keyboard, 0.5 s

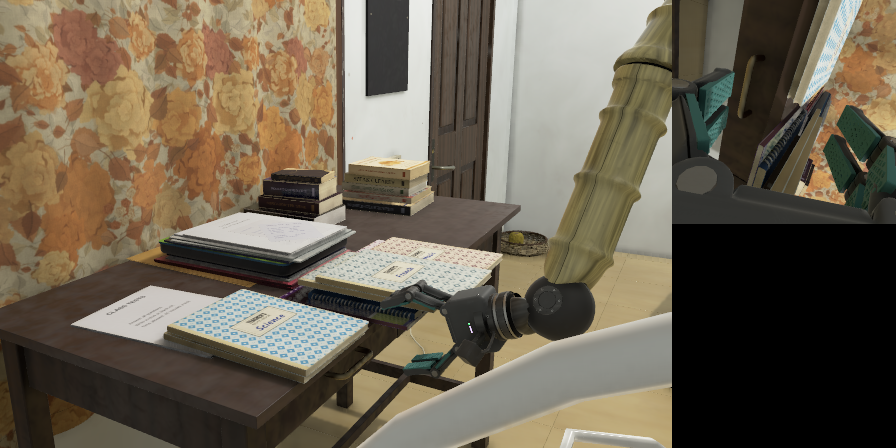R 97 405 859, -80 37 48, -32 -93 18, 92. Base. Camera 426, 0 27 96, 100 1 0

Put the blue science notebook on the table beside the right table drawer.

> a84 f24 s33 k5 l9
